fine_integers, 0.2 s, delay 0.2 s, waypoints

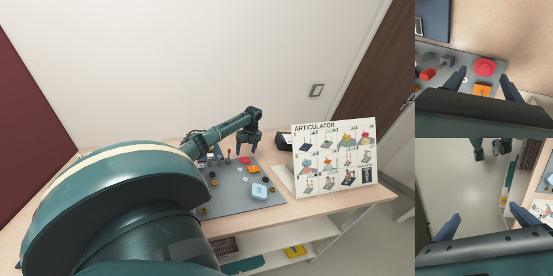R 389 -148 372, 0 0 -100, 0 100 0, 110. L 533 470 70, 0 1 -100, 95 -32 0, 75. Base. Head 60 32. Camera 74 77 514, 42 73 -53, 86 -50 0
38944,-14811,37196,8,-31414,-2,11000,53293,47035,6967,-25436,-18339,-66,7534,0,0,0,10442,5636

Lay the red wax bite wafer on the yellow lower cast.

38938,-14793,37200,5,-31415,-3,11000,53356,46471,5324,-25522,-18320,-8,7533,-12,15,-9,10416,5641
